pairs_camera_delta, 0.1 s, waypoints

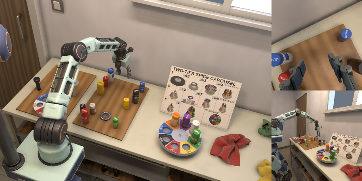R -74 -107 1780, 7 52 85, 87 39 -31, 60. Base. Camera 1302, 6 -73 -68

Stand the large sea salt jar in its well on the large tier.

position x=-23 y=-15 z=+19 rotation rx=+0.9 ry=-0.6 rz=-1.5 | base forward=+0 left=+0 turn_left=+0.0
